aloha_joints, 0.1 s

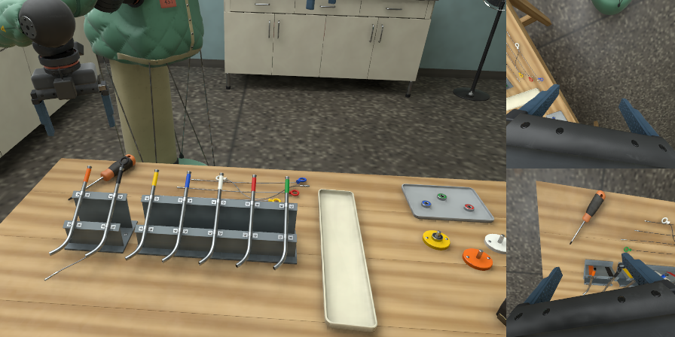R joints 42 86 -33 98 91 -97 46, 639 -723 200, 1 6 -100, 58 81 6, 110. L joints 106 18 -88 84 -75 98 -114, 814 -66 384, 0 0 -100, 0 100 0, 110. Torso joints 637. Camera 1365 -1078 568, -51 67 -54, 79 62 2
[1.859, 0.321, -1.541, 1.459, -1.316, 1.714, -1.981, 1.00, 0.725, 1.494, -0.576, 1.705, 1.587, -1.699, 0.809, 1.00, 0.637]

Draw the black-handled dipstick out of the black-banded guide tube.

[1.859, 0.321, -1.541, 1.460, -1.316, 1.714, -1.980, 1.00, 0.782, 1.451, -0.623, 1.680, 1.549, -1.718, 0.900, 1.00, 0.637]
